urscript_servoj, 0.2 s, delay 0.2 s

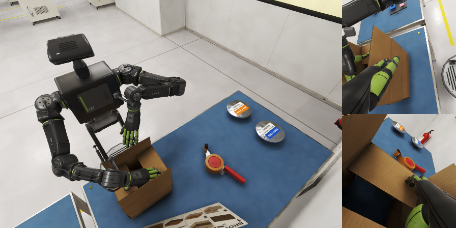R joints 64 11 -45 66 74 -82 -43, 565 -6 985, 1 0 -100, 13 99 0, 96, tips 15 -36 107, 21 130 107, 4 131 108, -12 131 105, -31 125 83. L joints 83 39 -63 127 89 -96 25, 339 99 1088, -12 29 -95, -48 82 31, 29, tips 56 -104 74, 26 -143 97, 5 -153 102, -18 -145 98, -39 -121 88. Torso joints 462. Base. Camera 931 -65 1851, -55 37 -75, 58 81 -3
servoj([1.1143, 0.1956, -0.7934, 1.1456, 1.2882, -1.4395, -0.7553]) # right
rq_move(0) # right
set_thumb([0.015, -0.036, 0.107]) # right
set_index([0.021, 0.130, 0.107]) # right
set_middle([0.004, 0.131, 0.108]) # right
set_ring([-0.012, 0.131, 0.105]) # right
set_little([-0.031, 0.125, 0.083]) # right
servoj([1.4496, 0.6812, -1.0961, 2.2199, 1.5493, -1.6699, 0.4435]) # left
rq_move(177) # left
set_thumb([0.056, -0.104, 0.074]) # left
set_index([0.026, -0.143, 0.097]) # left
set_middle([0.005, -0.153, 0.102]) # left
set_ring([-0.018, -0.145, 0.098]) # left
set_little([-0.039, -0.121, 0.088]) # left
set_torso([0.462])
set_base([0.000, 0.000, 0.0000])

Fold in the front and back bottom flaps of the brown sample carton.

servoj([1.1116, 0.1944, -0.7971, 1.1356, 1.2862, -1.4420, -0.7570]) # right
set_thumb([0.016, -0.036, 0.108]) # right
set_index([0.021, 0.130, 0.106]) # right
set_middle([0.005, 0.125, 0.111]) # right
set_ring([-0.013, 0.132, 0.104]) # right
set_little([-0.032, 0.125, 0.083]) # right
servoj([1.4205, 0.6273, -1.1364, 2.0299, 1.4674, -1.6337, 0.2930]) # left
rq_move(178) # left
set_index([0.027, -0.144, 0.097]) # left
set_middle([0.004, -0.154, 0.101]) # left
set_ring([-0.017, -0.146, 0.097]) # left
set_little([-0.040, -0.123, 0.084]) # left
set_base([0.000, 0.000, 0.0005])
